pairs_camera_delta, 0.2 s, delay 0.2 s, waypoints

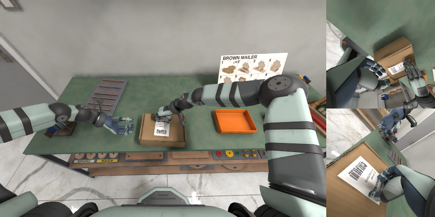R 3 67 682, -1 62 79, -97 -19 13, 39, tips 13 13 104, 17 65 105, 4 65 105, -10 66 102. L -148 68 587, 98 -12 18, 1 -81 -59, 20, tips 13 -23 104, 18 -55 105, 4 -56 105, -11 -55 102. Base. Head 0 52. Camera 1467, 0 -61 -79

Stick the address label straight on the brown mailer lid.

R: position x=+1 y=+9 z=-19 rotation rx=-0.6 ry=+0.9 rz=-0.3 grip=+6 thumb thumb_x=-1 thumb_y=-1 thumb_z=+0 index index_x=+0 index_y=+0 index_z=+0 middle middle_x=+0 middle_y=+6 middle_z=+2 ring ring_x=+0 ring_y=+0 ring_z=+0 | L: position x=+0 y=+0 z=+1 rotation rx=-0.1 ry=+0.0 rz=+0.0 grip=+1 thumb thumb_x=+0 thumb_y=+0 thumb_z=+0 index index_x=+0 index_y=+1 index_z=+0 middle middle_x=+0 middle_y=+0 middle_z=+0 ring ring_x=+0 ring_y=+0 ring_z=+0 | base forward=+0 left=+0 turn_left=+0.1 | head pan=+0.0 tilt=-0.1
